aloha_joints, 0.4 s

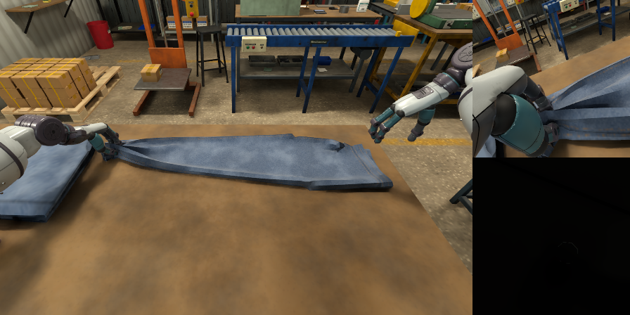R joints 85 44 -25 56 85 -108 -86, 790 -504 151, 0 0 -100, -1 100 0, 90, tips 21 3 153, 30 113 155, 6 113 155. L joints 77 59 -55 79 74 -41 17, 859 459 26, 9 -24 -97, -100 0 -9, 3, tips 25 -58 148, 29 -85 153, 5 -77 155. Torso joints 432. Base. Head 0 43. Camera 220 -1 591, 73 0 -68, 0 -100 0
[1.349, 1.034, -0.962, 1.371, 1.289, -0.713, 0.290, 0.03, 0.025, -0.058, 0.148, 0.029, -0.085, 0.153, 0.005, -0.077, 0.155, 1.492, 0.766, -0.445, 0.974, 1.492, -1.891, -1.506, 0.76, 0.021, 0.003, 0.153, 0.030, 0.113, 0.155, 0.006, 0.113, 0.155, 0.432, 0.000, 0.000, 0.000, -0.001, 0.750]

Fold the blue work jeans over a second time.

[1.419, 1.034, -0.994, 1.438, 1.119, -0.858, 0.410, 0.00, 0.026, -0.080, 0.138, 0.030, -0.071, 0.149, 0.006, -0.058, 0.149, 1.490, 0.768, -0.444, 0.976, 1.493, -1.891, -1.506, 0.75, 0.021, 0.003, 0.153, 0.030, 0.113, 0.154, 0.006, 0.113, 0.155, 0.432, 0.000, 0.000, 0.000, -0.001, 0.750]
